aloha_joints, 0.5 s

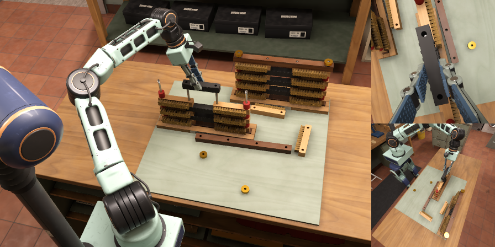R joints -44 68 -84 74 51 82 62, 617 -17 1087, 0 -31 -95, -100 -1 0, 23. Torso joints 429. Base. Camera -403 -382 2131, 60 26 -76, 27 -96 -11
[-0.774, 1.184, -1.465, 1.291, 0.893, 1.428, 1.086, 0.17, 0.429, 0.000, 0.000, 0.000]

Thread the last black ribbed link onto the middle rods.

[-0.782, 1.236, -1.446, 1.330, 0.939, 1.376, 1.076, 0.00, 0.429, 0.000, 0.000, 0.000]
